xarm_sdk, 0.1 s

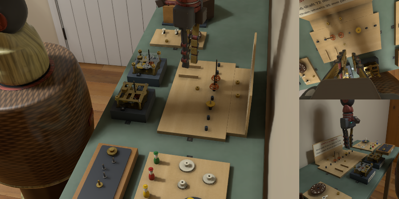R 508 63 125, -1 -1 -100, -40 -92 1, 20. Camera 499 -851 744, -10 76 -64, 100 6 -8
arm.set_servo_cartesian([507.5, 62.7, 124.7, 179.3, 0.5, -23.4])
arm.set_gripper_position(127)

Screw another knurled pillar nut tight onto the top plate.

arm.set_servo_cartesian([533.3, 73.3, 111.0, 179.8, 0.3, -11.6])
